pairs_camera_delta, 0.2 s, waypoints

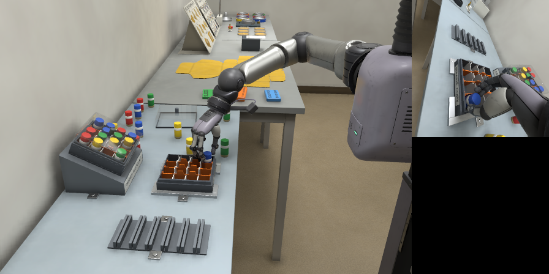R 3 43 1010, 2 91 41, -77 27 -57, 27, tips 13 19 104, 20 59 106, 5 59 105, -8 35 51. Base. Camera 533, 0 -90 -43

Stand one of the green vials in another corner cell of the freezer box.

position x=+2 y=-28 z=+1 rotation rx=+0.3 ry=-0.6 rz=+0.1 grip=-1 thumb thumb_x=+0 thumb_y=+0 thumb_z=+0 index index_x=+0 index_y=+0 index_z=+0 middle middle_x=+0 middle_y=+0 middle_z=+0 ring ring_x=+0 ring_y=-1 ring_z=+4
